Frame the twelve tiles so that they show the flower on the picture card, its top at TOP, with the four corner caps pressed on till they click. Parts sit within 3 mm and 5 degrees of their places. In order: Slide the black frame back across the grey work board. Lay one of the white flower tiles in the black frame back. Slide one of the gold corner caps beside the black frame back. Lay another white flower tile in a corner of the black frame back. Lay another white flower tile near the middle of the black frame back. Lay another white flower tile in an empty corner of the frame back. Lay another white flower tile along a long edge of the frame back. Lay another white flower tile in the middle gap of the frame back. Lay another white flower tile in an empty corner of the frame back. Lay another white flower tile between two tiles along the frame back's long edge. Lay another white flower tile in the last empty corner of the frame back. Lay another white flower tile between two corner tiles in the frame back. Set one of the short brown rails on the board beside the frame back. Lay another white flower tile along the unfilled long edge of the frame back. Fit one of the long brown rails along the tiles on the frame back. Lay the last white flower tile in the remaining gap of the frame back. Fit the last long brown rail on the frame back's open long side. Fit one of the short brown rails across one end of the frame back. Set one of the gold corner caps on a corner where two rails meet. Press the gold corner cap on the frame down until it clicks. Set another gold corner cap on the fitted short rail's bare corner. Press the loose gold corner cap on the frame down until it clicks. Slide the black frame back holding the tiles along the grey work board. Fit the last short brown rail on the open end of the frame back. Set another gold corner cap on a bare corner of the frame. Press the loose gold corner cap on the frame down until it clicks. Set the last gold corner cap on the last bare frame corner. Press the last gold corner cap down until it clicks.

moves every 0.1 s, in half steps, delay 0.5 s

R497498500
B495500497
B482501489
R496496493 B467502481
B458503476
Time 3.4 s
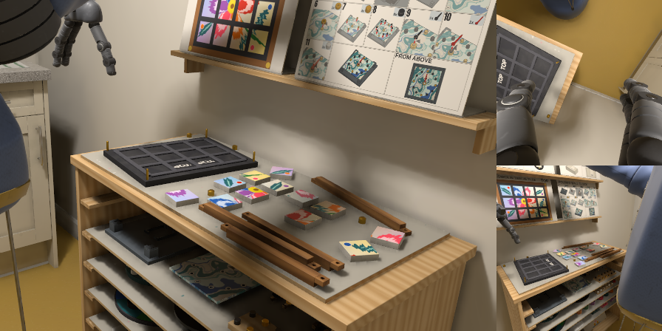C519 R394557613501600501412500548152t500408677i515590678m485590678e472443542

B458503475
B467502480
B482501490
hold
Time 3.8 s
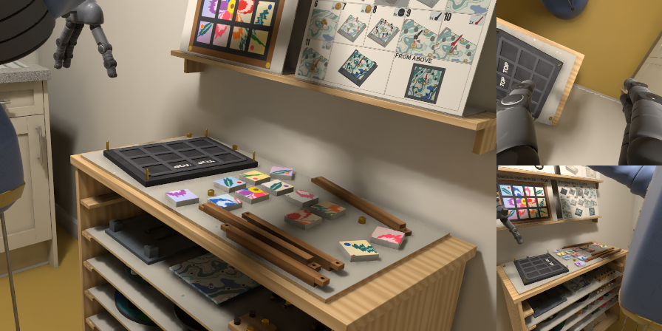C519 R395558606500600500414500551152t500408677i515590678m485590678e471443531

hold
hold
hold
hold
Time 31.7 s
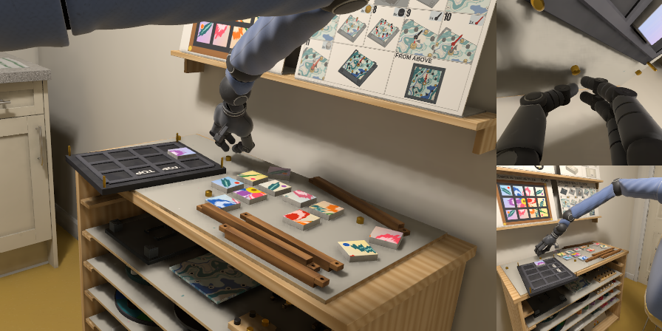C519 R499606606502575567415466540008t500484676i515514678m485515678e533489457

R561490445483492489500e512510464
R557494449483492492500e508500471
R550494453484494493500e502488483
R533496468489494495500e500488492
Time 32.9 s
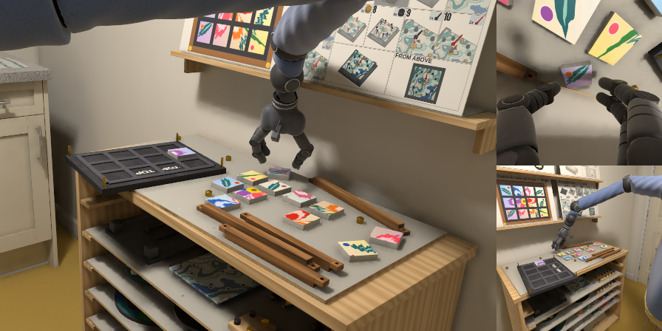C519 R529605578506589545406490532066t500455677i515543678m485543678e538484440

R497508503500502500500
R497520506501502499500
R497524509
R497518509t500501500
R499512507t500504500i500497500m500497500
R499506504t500501500i500500501m500499500
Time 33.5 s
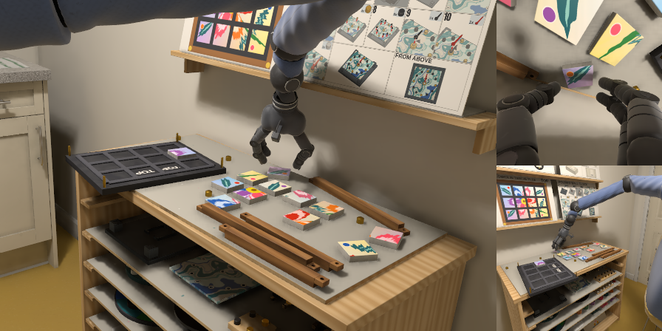C519 R530605578507589545406490533066t500455677i515543678m485543678e537485440

R497500503t500504500i500497500m500497500
R497498500t500499500i500499500m500499500
Rt500504500i500496500m500496500
Rt500505500i500495500m500495500
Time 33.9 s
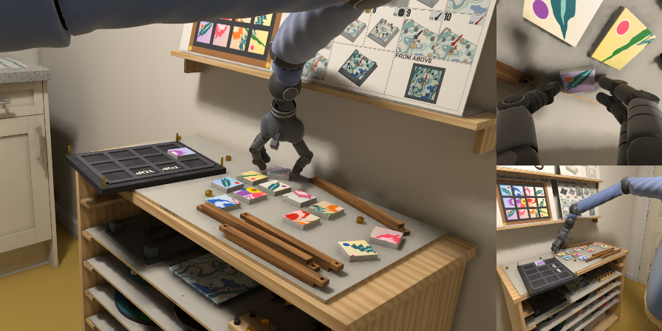C519 R530611580507589545406491533065t500456677i515543678m485543678e537488443

Ri500495500m500495500
R497498500t500505500i500495500m500495500
Rt500501500i500499500m500495500
Rt500504499i500497499m500498499
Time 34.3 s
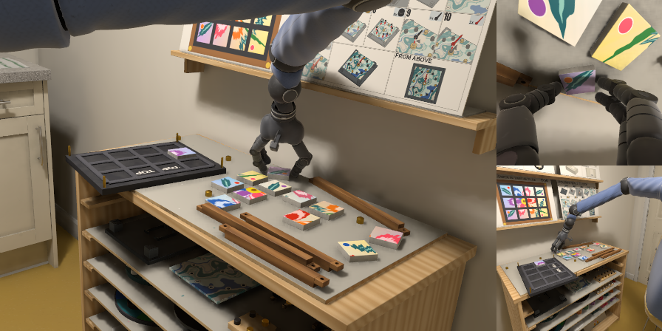C519 R530611580507589546406491533061t500458677i515541678m485541678e537488443

Rt500508498i500495499m500496499
Rt500511497i500492498m500495498
Rt500510498m500496499
Rt500510498i500490498m500496499
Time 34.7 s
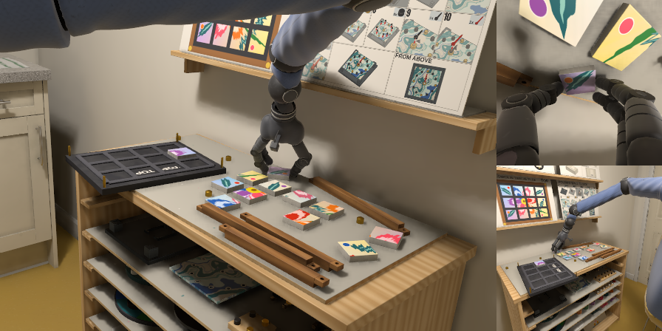C519 R530611580507589545406491533053t500461677i515537678m485534678e537488443

hold
Ri500488498m500498500
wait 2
R488472489500498500500
R474448484500494500500e501476482
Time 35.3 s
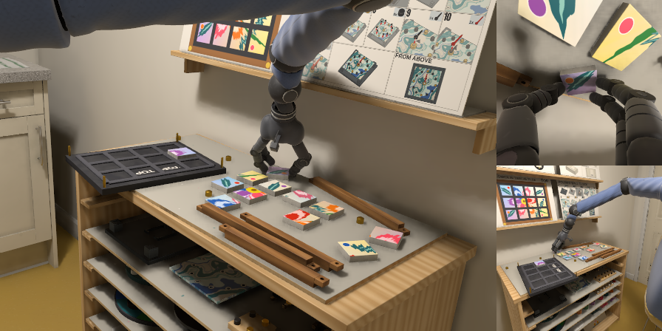C519 R530611580507589546406491533047t500464676i515538678m485528676e537489443

R444452504497486500500e492470512
R415472529494476500500e483480550
R394488545494470500500e478486567
R390492553496468502500e475492573
R388492551496468502500e474498574
R388492551497466503500e471500574
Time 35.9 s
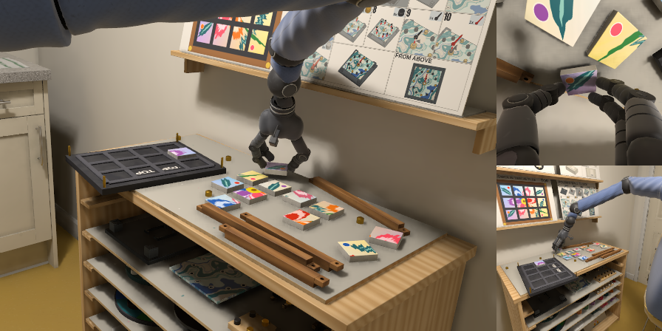C519 R526605579506589546405491530046t500464676i515538678m485528676e537484442

R388494551500466503500e467500576
R387494553500466503500
R388492551500468503500
R390494550502468504500e464510570
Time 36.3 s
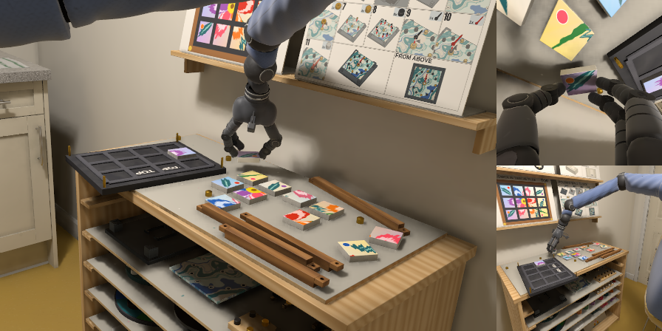C519 R503602589495590542401491508046t500464676i515538678m485528676e531480457

R397494548504470504500e462506566
R409492544504472504500e465506558
R433494530503480503500
R457494520503488503500
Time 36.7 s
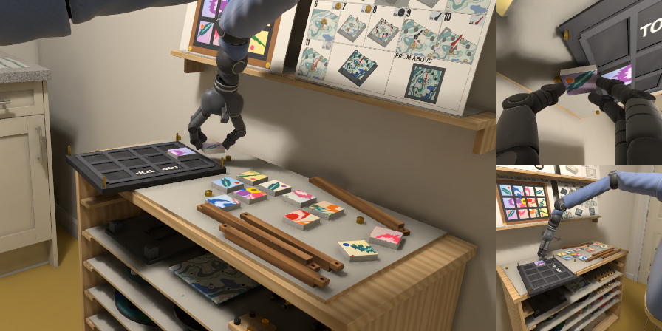C519 R478601600483591538402489482046t500464676i515538678m485528676e523480474

R476496508501494501500
R490498502
hold
hold
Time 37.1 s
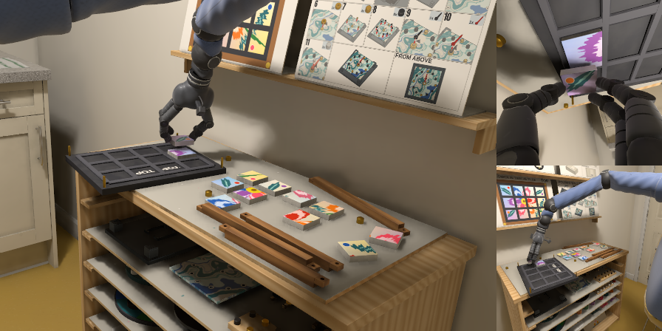C519 R457601611473590535409487461046t500464676i515538678m485528676e515480487

hold
hold
hold
hold
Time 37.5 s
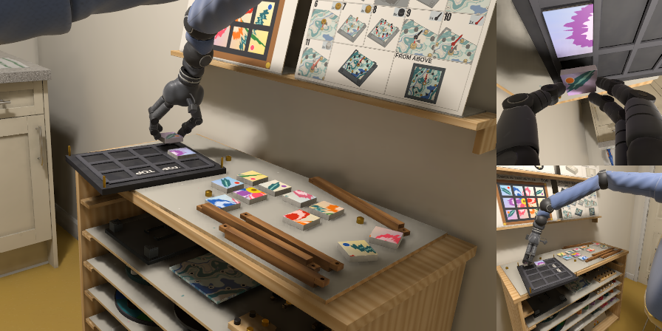C519 R453601612471589534410487458046t500464676i515538678m485528676e514481488

R500508500501500501500
R503520500
R503522500499502501500
R499516501
R497510500
R497506500t500506499i500491498
Rt500502500i500497500
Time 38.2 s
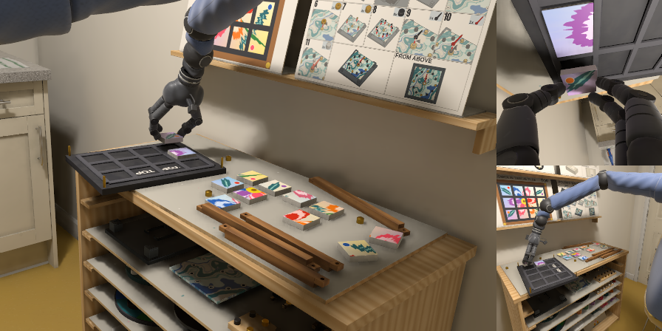C519 R453602612470589535410487457046t500464676i515538678m485528676e515483488

Rt500499500i500501500m500501500
Rt500498500i500502500m500502500
Rt500497500i500503500m500504500
Rt500495500i500504500m500505500
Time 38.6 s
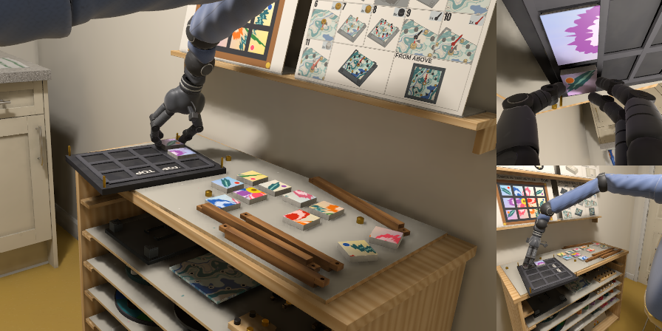C519 R453606613470589535410486458046t500464676i515538678m485528676e515485489

Rm500510501
Ri500500499m500509501
Rt500498500m500508501
Ri500498500
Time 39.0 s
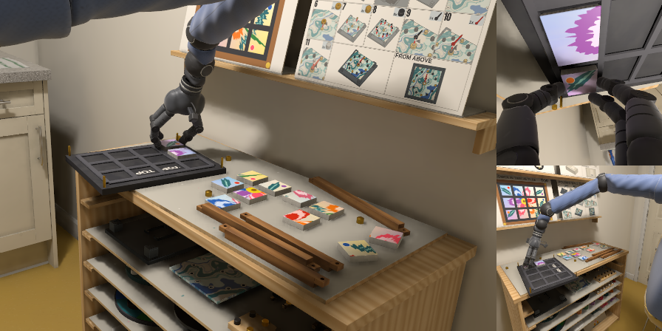C519 R453606613470589535410486458050t500463676i515541678m485529677e515485489

hold
hold
R507472487
R518448475t500498501i500501500m500502501e515470470
